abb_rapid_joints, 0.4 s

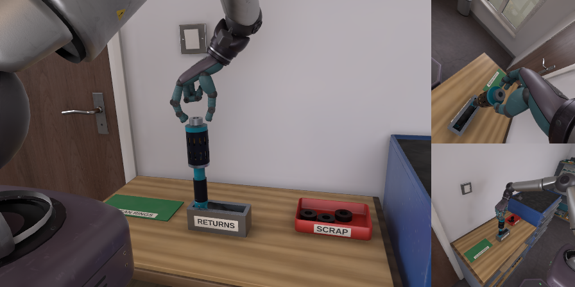R joints 31 53 39 68 6 73 -104, 599 10 295, 2 0 -100, -15 99 0, 42, tips 15 18 124, 24 75 125, 6 75 125, -10 41 66, -21 39 60. Torso joints 787. Base. Camera -117 -279 466, 90 31 -30, 31 -95 -5
MoveAbsJ [30.8,53.4,38.7,68.3,6.3,72.8,-104.2], vmax, fine, tool0;
g_MoveTo 42.0;
Set_thumb [15.1,18.1,124.2];
Set_index [24.0,75.1,125.1];
Set_middle [5.7,75.1,124.6];
Set_ring [-9.7,40.5,66.0];
Set_little [-21.4,39.0,59.6];
Set_torso [786.7];
Set_base [0.0,0.0,0.0];

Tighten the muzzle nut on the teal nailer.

MoveAbsJ [17.4,65.2,40.3,44.8,-12.8,107.4,-138.7], vmax, fine, tool0;
g_MoveTo 38.1;
Set_thumb [15.1,21.1,124.2];
Set_index [24.0,72.1,125.1];
Set_middle [6.7,73.1,124.6];
Set_ring [-9.5,40.3,65.8];
Set_little [-21.2,39.1,60.0];
Set_base [-0.2,0.1,0.0];
